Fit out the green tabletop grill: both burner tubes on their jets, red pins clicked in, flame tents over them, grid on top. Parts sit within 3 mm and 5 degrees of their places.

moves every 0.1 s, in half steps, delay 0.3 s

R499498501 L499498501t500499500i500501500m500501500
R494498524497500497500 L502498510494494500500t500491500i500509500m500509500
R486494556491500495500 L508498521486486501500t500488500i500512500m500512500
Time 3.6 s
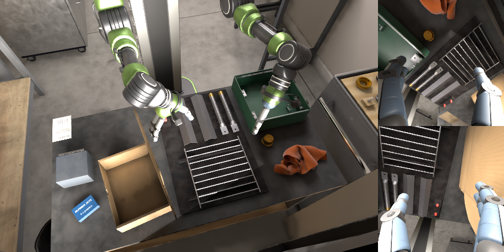C560 R486687359505600492414500449126t500425646i512574647m488574647e437641435 L568687370501600496445497417126t500575645i512426647m488426647e544640467

R472492594487500491500 L514500538475478501500t500489500i500511500m500511500
R460488619483498489500 L519498550468472503500t500489500i500511500m500511500
R449488631483498489500 L522498559465468503500t500489500i500511500m500511500
R442490632481498488500 L525500561463466504500t500489500i500511500m500511500
R438490628481500488500 L526502563463466504500t500489500i500511500m500511500
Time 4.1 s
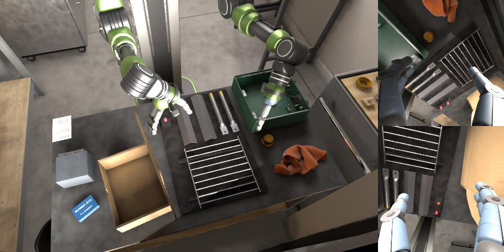C560 R484686368508599487414500449126t500425646i512574647m488574647e434646443 L570687373501599487452489413108t500563646i512438647m488438647e543644472

R435492625481500488500 L529504565462466506500t500489500i500511500m500511500
R435490625481500488500 L529504571463466507500t500489500i500511500m500511500
R435490625481498488500 L530504574463466507500t500489500i500511500m500511500
R434490627481498488500 L528504578466464507500t500489500i500512500m500512500
R432490626480498489500 L526504581466464507500t500488500i500512500m500512500
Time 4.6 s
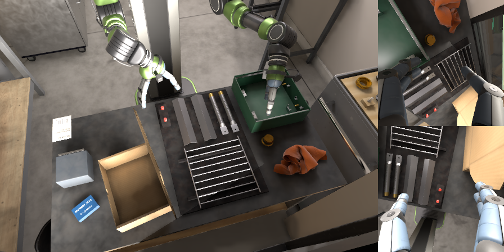C560 R471684396517594472415500448126t500425646i512574647m488574647e419661480 L576687386504592460476462411072t500545646i512456647m488456647e535657498

R436492615483500489500 L521506583469462507500t500488500i500512500m500512500
R444492601484500491500 L517508584470460505500t500498500i500501500m500501500
R461494571490500493500 L511510582472458504500t500485496i500512497m500512497
R479496540 L503512579472458501500t500495500i500505500m500505500
L491516574473458500500t500484495i500512497m500512497
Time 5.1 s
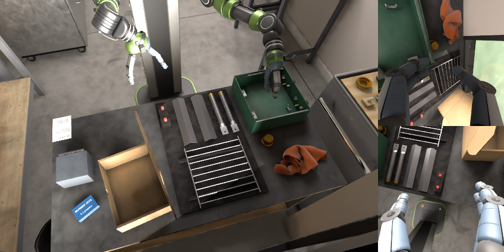C560 R458682421525588460415500447126t500425646i512574647m488574647e409658514 L581688402512580442501441419042t500530646i512471647m488471647e524661519

L481520567477456498500t500472487i500523492m500523492
L474524560479454497500t500493498i500505499m500505499
L469524556479454497500t500510504i500494502m500494502
L472522556480454495500i500487505m500487505
L479518557481454496500
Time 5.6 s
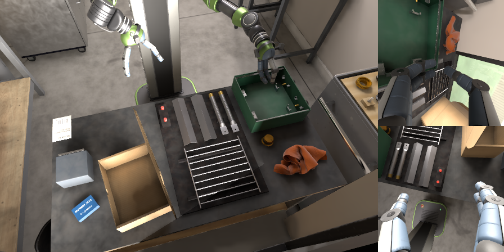C560 R455681426527587458415500447126t500425646i512574647m488574647e409655521 L581691416529570435522429433003t500508639i512487642m488487642e513660533

L495512558483454498500
L509504558483454501500
L525498559485454505500
L536492558485454508500
L547488555486456512500
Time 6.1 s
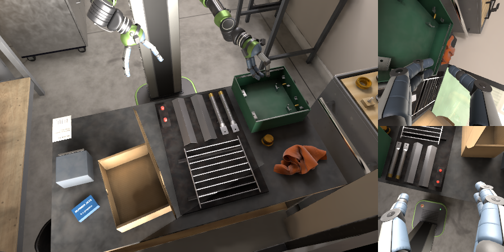C560 R455681426526587458415500447126t500425646i512574647m488574647e409656521 L577694427551560439539420454029t500524645i512477646m488477646e510657547

L554482553486458515500
L561478549487458520500
L567474549485458522500
L569470543485458522500
L571468541487460520500
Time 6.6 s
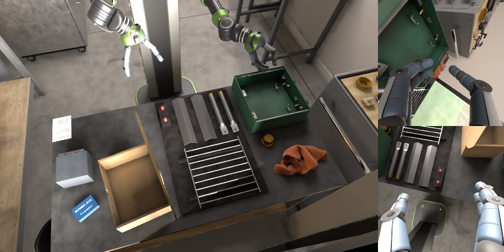C560 R455681426526587458415500447126t500425646i512574647m488574647e409656521 L586692439564559451556420477030t500524645i512477646m488477646e511657550

L566468534488462519500
L558472529491466516500
L540480521495474512500
L522488512
hold
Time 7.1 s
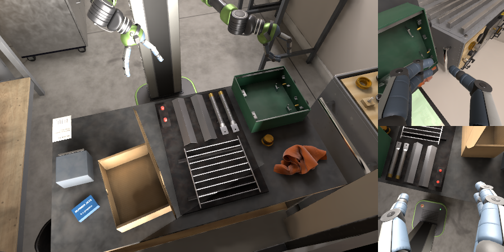C560 R455681426526587458415500447126t500425646i512574647m488574647e409656521 L600687448567565463570429503030t500524645i512477647m488477646e509658544

hold
hold
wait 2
B500499499
B502492491
B505479478
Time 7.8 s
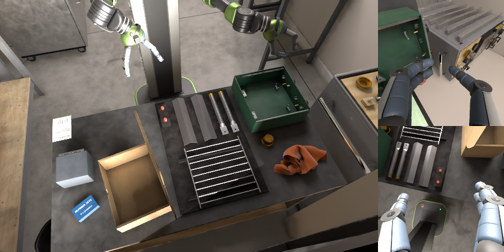C560 R455681426526587458415500447126t500425646i512574647m488574647e409656521 L604685449567567468572432510030t500524645i512477646m488477646e510659540

B508463463
B511451452
B512442443
B513438438
B512438438
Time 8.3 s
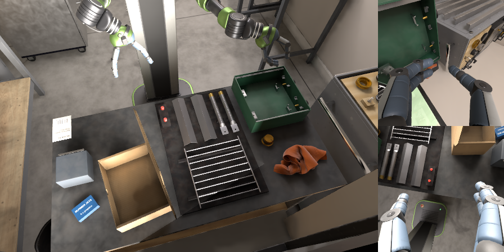C560 R441681422523587456411499453126t500425646i512574647m488574647e402656520 L591685435564567463573432505030t500524645i512477646m488477646e505659534

B512443442
B510451450
B508462461
B505476475
hold
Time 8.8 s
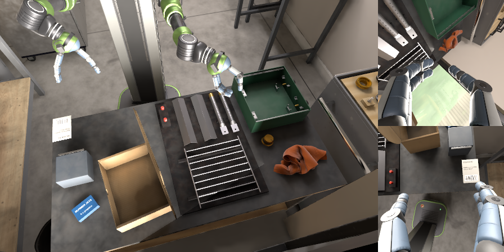C560 R389682414514587452404501473126t500425646i512574647m488574647e374656520 L538684395556567451572431489030t500524645i512477646m488477646e477659511

R508498501499500502500
hold
R506498502
hold
hold
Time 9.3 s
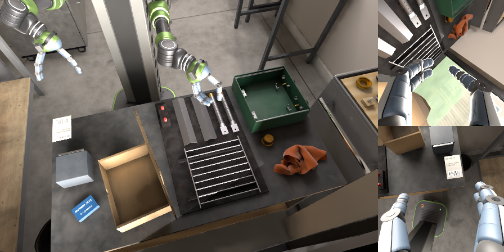C560 R376681415511587451402500479126t500425646i512574647m488574647e364655521 L524685387553567447571432485030t500524645i512477647m488477647e466659504

hold
hold
hold
hold
R502500501 L502502501
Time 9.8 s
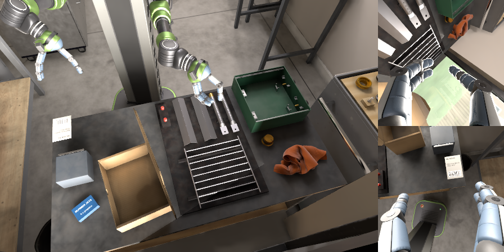C560 R375681415511587451402500479126t500425646i512574647m488574647e364655521 L523685387553567447571432485030t500524645i512477647m488477647e466659504

R499512502e500512500 L499510502e500512500
R497528501e500528500 L497526501e500528500
R499544502e500544500 L499544502e500544500
R499550502e500552500 L499552502e500552500
R502546501e500550500 L502546501e500550500
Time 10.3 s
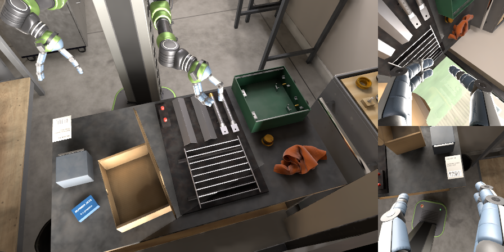C560 R376682415510587451402500479126t500425646i512574647m488574647e364656521 L524686387553567447572432485030t500524645i512477646m488477646e466659504

R499532502e500536500 L500530500e500536500
hold
R499504502 L499504502
hold
hold
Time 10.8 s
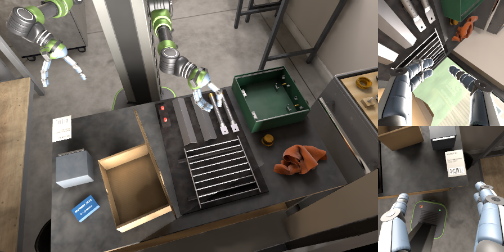C560 R376691415510587451402500479126t500425646i512574647m488574647e364665521 L524694387553567447572432485030t500524645i512477647m488477646e466668504

L509514515503492508500
L517530527507482514500
L529544539510474522500
L533552545511468526500
L537556551512466529500
L536558552513466530500
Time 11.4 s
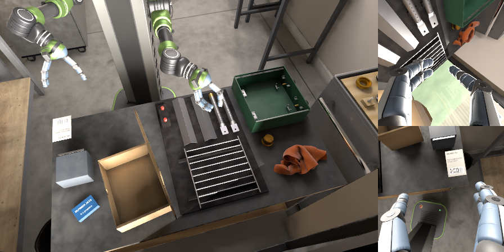C560 R376691415510587451402500479126t500425646i512574647m488574647e364666521 L525698390552570451575435488030t500524645i512477647m488477647e466669504

L536556552514466528500
L537552551516466529500
L535552550516466529500
L535548545516466529500
L533548545516466529500
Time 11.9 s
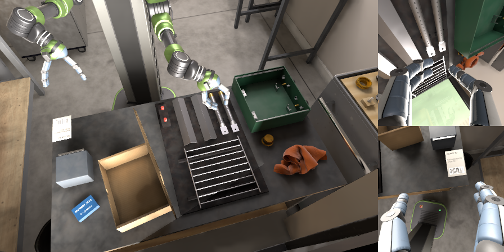C560 R376691415510587451402500479126t500425646i512574647m488574647e364666521 L534711401545585472589454504030t500524645i512477647m488477647e465670498

L532544542516468529500
L527538538515472526500
L522532531513476521500
L513520521509484515500
hold
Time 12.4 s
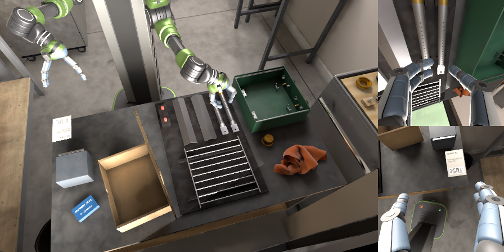C560 R376691415510587451402500479126t500425646i512574647m488574647e364666521 L540720410532594489593470519030t500524645i512477647m488477647e467671491

hold
hold
hold
hold
hold
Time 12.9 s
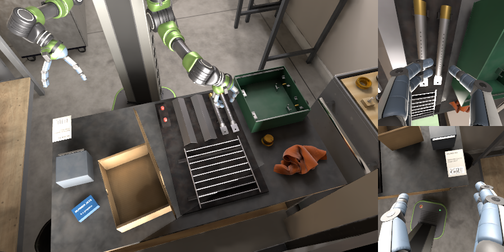C560 R376691415510587451402500479126t500425646i512574647m488574647e364666521 L542724413525597497594477526030t500524645i512477647m488477647e469671485

hold
L499498502
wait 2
L504506502506500507500
L508516501513498514500
L514528502521498522500
L517534501526498526500
L517536501527498529500
L515536500525496528500
L511538500519498521500
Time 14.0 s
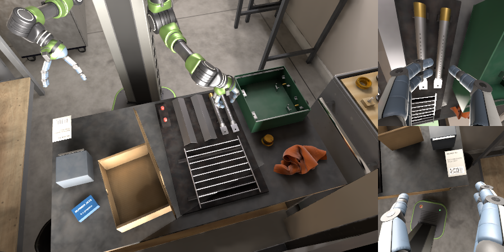C560 R376691415511587451402500479126t500425646i512574647m488574647e364666521 L543727413517598504595482525030t500524645i512477647m488477647e473671479

L507540503512498514500
L503540503506500507500
L501536503
L499524502
hold
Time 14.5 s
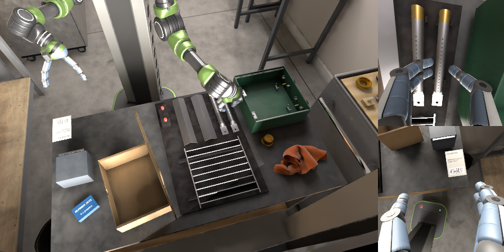C560 R376691415510587451402500479126t500425646i512574647m488574647e364666521 L545734413502598519597493525030t500524645i512477647m488477647e480670470

hold
hold
Lt500496500i500504500m500503500
Lt500489500i500512500m500511500
Lt500488500
Lt500499499i500501499m500501500
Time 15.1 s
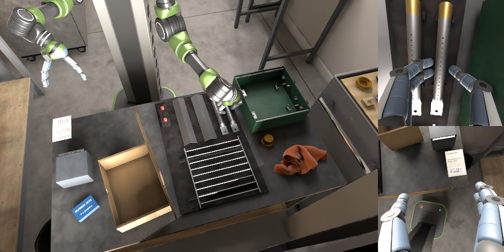C560 R376691415510587451402500479126t500425646i512574647m488574647e364666521 L546739414500598519597495525029t500524645i512477647m488479646e481669468

Lt500493496i500504497m500505497
Lt500484491i500510494m500511494
L499498502t500480490i500513494m500514494
L499474502t500483491i500512495
L497448501500504496500t500484494i500512496
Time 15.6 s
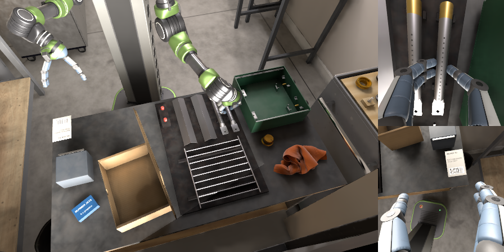C560 R376691415510587451402500479126t500425646i512574647m488574647e364666521 L545739413501598519597495525018t500519645i512483646m488483646e481669468

L490420502500512489500t500489496i500509497m500512496
L481408503500524480500
L474410504501532472500t500486495i500511496m500513495
L473420506503534467500t500484494i500513496m500515495
L478434506502534464500t500482493i500514495m500517494
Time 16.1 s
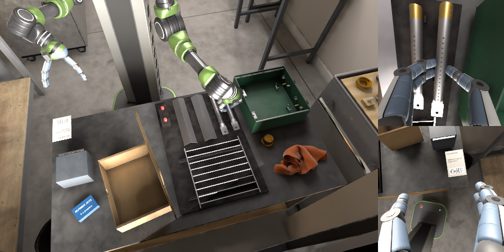C560 R376691415510587451402500479126t500425646i512574647m488574647e364666521 L545733413503598519597493523016t500516644i512484645m488483645e479670470

L487444505503534462500
L500454504500534463500t500482492m500517493
L513458505500534463500
L528464505499534462500
L542468509499536462500
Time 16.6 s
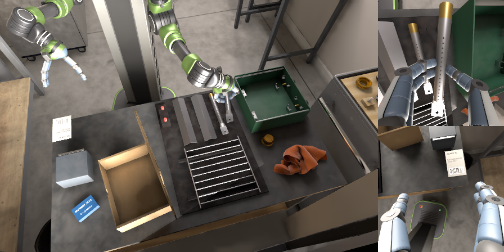C560 R376691415510587451402500479126t500425646i512574647m488574647e364666521 L542717414529594517596470500015t500516644i512484646m488484646e471671482

L559474514496536464500
L575476519495538465500
L588482529494538467500
L597488537494540469500
L600496547494544473500
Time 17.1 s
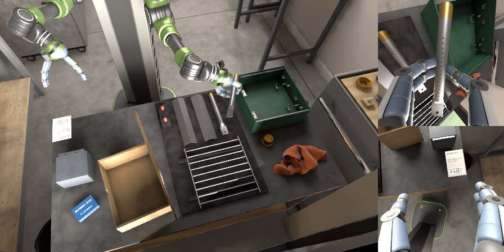C560 R376691415510587451402500479126t500425646i512574647m488574647e364666521 L548710415556583506582447478015t500516644i512484646m488484646e466671493

L594500551494544478500
L573504548495540487500
L556500541496532490500
L542500535497528497500
L538498529501526498500
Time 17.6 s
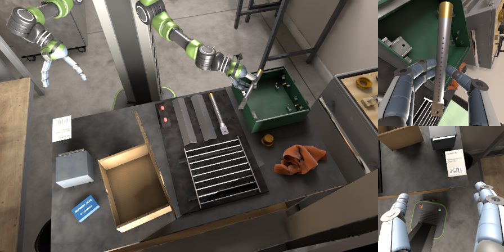C560 R376691415510587451402500479126t500425646i512574647m488574647e364666521 L568707421570570484560431460015t500516644i512484646m488484646e457670497

L542498529504532502500
L552496531509538508500
L560494528516538513500
L564492519524536521500
L563494505531530524500
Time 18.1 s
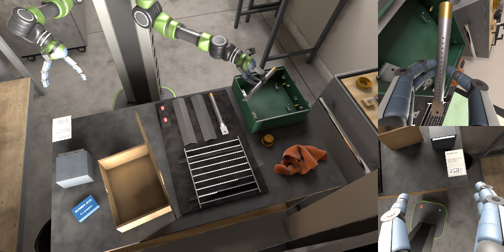C560 R376691415510587451402500479126t500425646i512574647m488574647e364666521 L578707428567567468547428449015t500516644i512484646m488484646e455670491

L561494494537526526500
L555496478539522525500t500483493m500518492
L547496466539520525500
L536498450540520524500
L526500439540520524500
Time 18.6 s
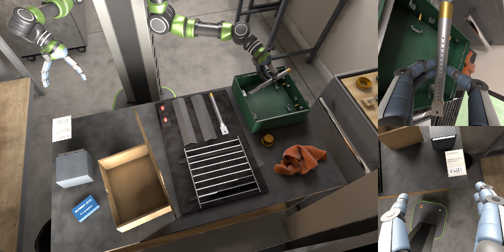C560 R376691415510587451402500479126t500425646i512574647m488574647e364666521 L592707430547582467540447425015t500516644i512484646m488484646e477671482

L515502430541522522500
L504502425540522519500
L497508431536522518500
L492514442529518514500
L492512462518512510500
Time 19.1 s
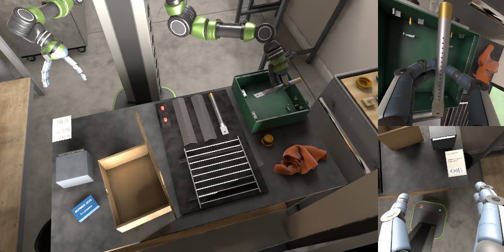C560 R376691415510587451402500479126t500425646i512574647m488574647e364666521 L598708421530594485535474410015t500516644i512484646m488484646e495667475

hold
hold
L497496501
hold
hold
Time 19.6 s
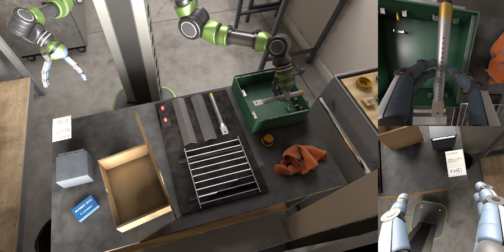C560 R376691415510587451402500479126t500425646i512574647m488574647e364666521 L597711410520598501526495404015t500516644i512484646m488484646e505663466

hold
L497522497501502498500
L495548491
L495570491
L496576494
L496572498
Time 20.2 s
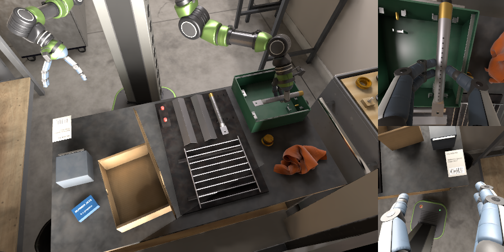C560 R376691415510587451402500479126t500425646i512574647m488574647e364666521 L597712409520598501525495403015t500516644i512484646m488484646e505663466

L496566500
L495552502
L497536503
L497522503
L498514504
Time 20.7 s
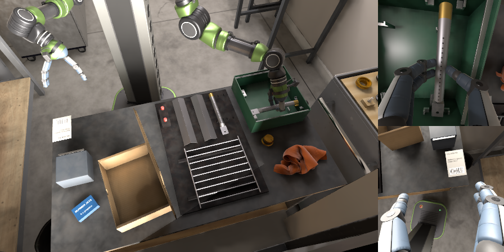C560 R376691415510587451402500479126t500425646i512574647m488574647e364666521 L597726408520598501525496403015t500516644i512484646m488484646e505662465

L501508503
L503502503
L507498503
L511496505
L513496505
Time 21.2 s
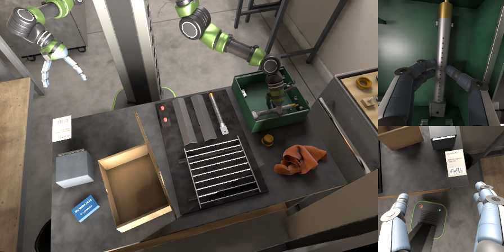C560 R376691415510587451402500479126t500425646i512574647m488574647e364666521 L597733408520598501525496403015t500516644i512484646m488484646e506662465

L513496505
L509496504
L507496503
Lm500519492
hold
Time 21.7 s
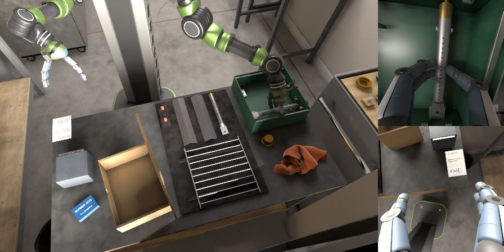C560 R376691415510587451402500479126t500425646i512574647m488574647e364666521 L599733409520598501525496403015t500516644i512484646m488484646e508661464

hold
hold
hold
L497498503
L497496503
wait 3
L497500501t500487495i500510496m500515494
Lt500496499i500504499m500505498
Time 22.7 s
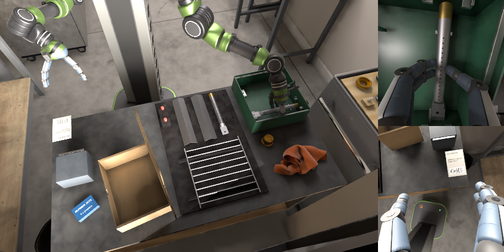C560 R376691415510587451402500479126t500425646i512574647m488574647e364666521 L600732409520598501525496403015t500516644i512484646m488484646e509661464

L497500501t500501500i500499500m500499500
Lt500502500i500498500m500498500
Lt500503500i500496500m500497500
L497492501m500497500
L499464502
L497430501t500502499
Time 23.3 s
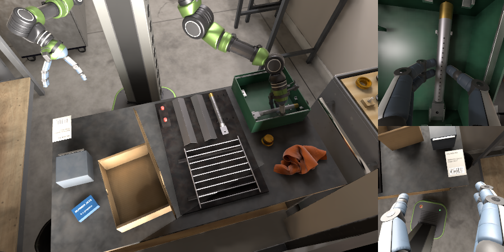C560 R376691415510587451402500479126t500425646i512574647m488574647e364666521 L600733409520598501525495403019t500519645i512483646m488482646e509661464

L497404503498500499500t500502500i500498500m500498500
L494396504493498497500i500497500
L491420507483494495500t500502501m500498500
L485450511471488492500t500502501i500498501
L478476515463484489500m500499501
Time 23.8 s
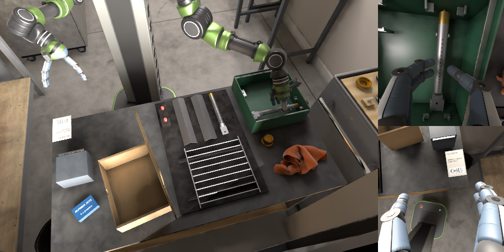C560 R376691415510587451402500479126t500425646i512574647m488574647e364666521 L600724409521598500525495403024t500521644i512480646m488479646e507661465

L475484518460482487500
L470484520460482487500
L467482521459482489500
L463482521459482489500
L456480521459480489500
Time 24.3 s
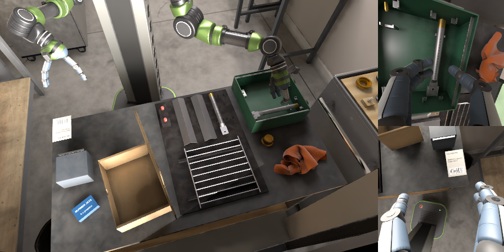C560 R376691415510587451402500479126t500425646i512574647m488574647e364666521 L597714410527595484531476408029t500523645i512477647m488477647e498666471

L450480520459480489500
L443478517459480489500
L434482513459478489500
L424486505461476490500
L414492492467470490500
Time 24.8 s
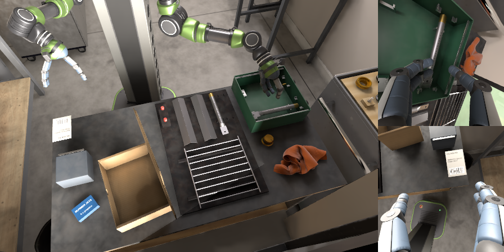C560 R376691415510587451402500479126t500425646i512574647m488574647e364666521 L590710414538584462540448424029t500524645i512477647m488477647e481670480

L409498479475466493500
L412502467483462495500
L416504462490462498500
L419506461493460501500
L420510464494458508500
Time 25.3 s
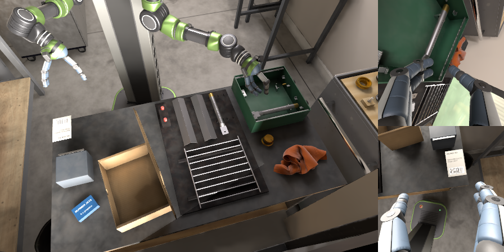C560 R376691415510587451402500479126t500425646i512574647m488574647e364666521 L575707413552570450547428448029t500524645i512477647m488477647e461671489

L419516470494458515500
L423526478494460519500
L427532488494462524500
L434536498497462527500
L440536503497464532500
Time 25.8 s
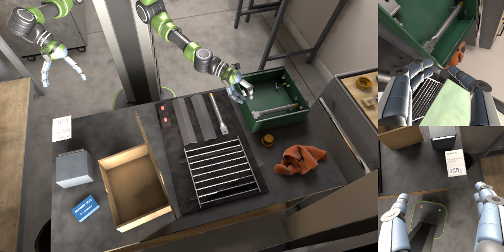C560 R376691415510587451402500479126t500425646i512574647m488574647e364666521 L556709405563569464563428471029t500524645i512477647m488477647e460670499

L447534508499464532500
L452532510499466532500
L456526512499466532500
L457522514499468532500
L460518513498468534500
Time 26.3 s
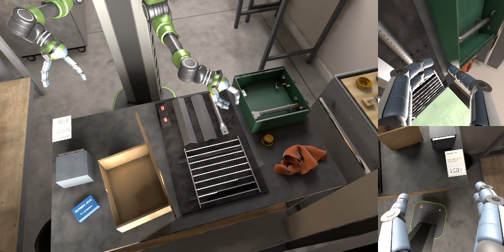C560 R376691415510587451402500479126t500425646i512574647m488574647e364666521 L544716405557579476579440489029t500524645i512477647m488477647e464670498

L462514512498468534500
L464512513500468535500
L467510512502470531500
L472510510502474527500
L479508508501480522500
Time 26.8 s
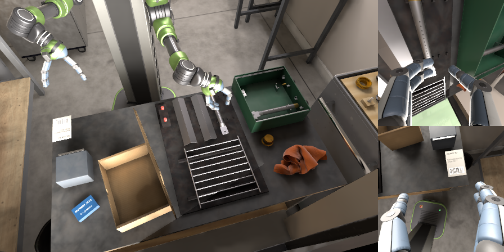C560 R376691415510587451402500479126t500425646i512574647m488574647e364666521 L535721407541590487591460510029t500524645i512477647m488477647e466671494

L489504506
L496500505499494506500
hold
hold
hold
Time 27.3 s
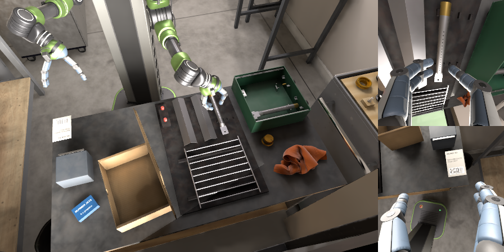C560 R376691415510587451402500479126t500425646i512574647m488574647e364666521 L529723409526596493594477526029t500524645i512477647m488477647e468671489

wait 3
L501500503
hold
hold
L500500500
hold
hold
L504508502508498508500
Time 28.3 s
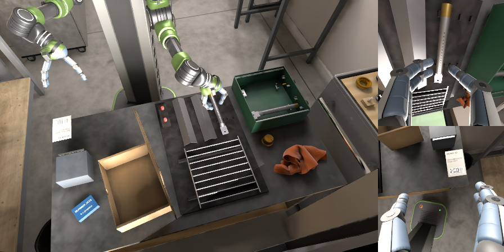C560 R376691415510587451402500479126t500425646i512574647m488574647e364666521 L530723409525597493594477527029t500524645i512477647m488477647e468671489

L507518503515498515500
L514528504523498523500
L516534503528498527500
L519536502529498528500
L516538503529498528500
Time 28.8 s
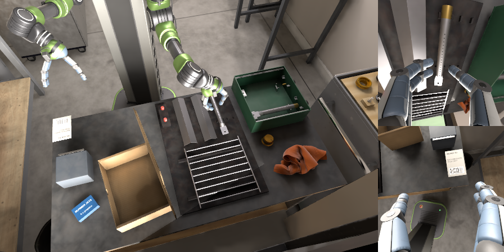C560 R376691415511587451402500479126t500425646i512574647m488574647e364666521 L530725409521598498595480526029t500524645i512477647m488477647e469671487

L514540504524498521500
L507542503515498515500
L504542502
L501538503
L501526503
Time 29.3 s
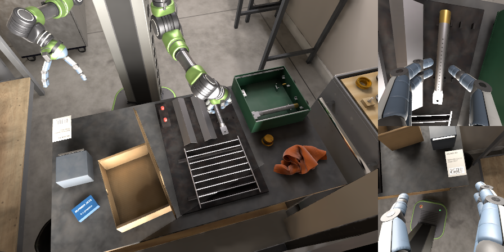C560 R376691415510587451402500479126t500425646i512574647m488574647e364666521 L533733410503598518597493525029t500524645i512477647m488477647e475670473

hold
L499504502
Lm500499500
hold
hold
